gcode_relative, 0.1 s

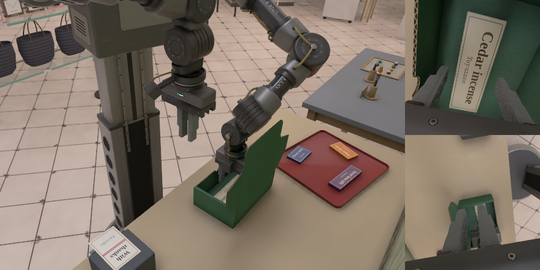R 422 -101 360, 0 0 -100, -97 -26 0, 16. L 364 115 45, 0 0 -100, 97 26 0, 66. Base. Camera 926 -455 792, -64 51 -58, 60 80 4

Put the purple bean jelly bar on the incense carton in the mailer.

T2 G91 G1 X-2.7 Y9.1 Z16.2
